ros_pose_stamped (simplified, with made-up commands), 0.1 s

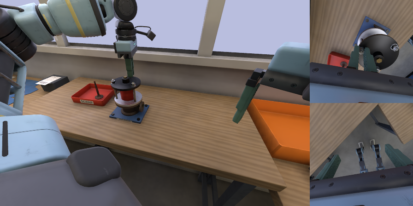R 432 17 207, 0 0 -100, 0 -100 0, 110. L 465 469 165, 0 0 -100, -74 -67 0, 12. Camera 203 63 357, 57 58 -58, 71 -70 0
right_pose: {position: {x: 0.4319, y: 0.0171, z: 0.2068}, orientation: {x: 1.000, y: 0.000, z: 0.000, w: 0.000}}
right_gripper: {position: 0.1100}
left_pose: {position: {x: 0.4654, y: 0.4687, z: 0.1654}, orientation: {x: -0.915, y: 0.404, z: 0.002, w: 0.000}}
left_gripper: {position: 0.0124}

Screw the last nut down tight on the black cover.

right_pose: {position: {x: 0.4318, y: 0.0171, z: 0.2068}, orientation: {x: 1.000, y: 0.000, z: 0.000, w: 0.000}}
left_pose: {position: {x: 0.4655, y: 0.4690, z: 0.1656}, orientation: {x: -0.783, y: 0.622, z: 0.002, w: 0.001}}
left_gripper: {position: 0.0000}
